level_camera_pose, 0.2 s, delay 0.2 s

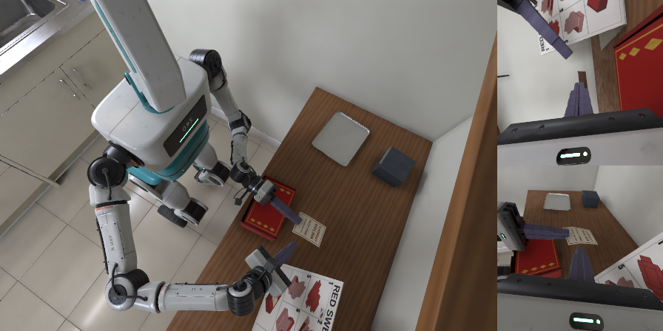R 176 847 79, 63 57 52, 63 0 -77, 0. L 204 868 167, 77 10 -63, -10 99 5, 0. Base. Camera 1785, 4 92 39, 100 -4 0
R544712270563557552563500423000 L551717292577510437490599505000 B500500500

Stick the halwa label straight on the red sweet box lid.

R544712270563557552563500422000 L551717292577510437491599505000 B399500500
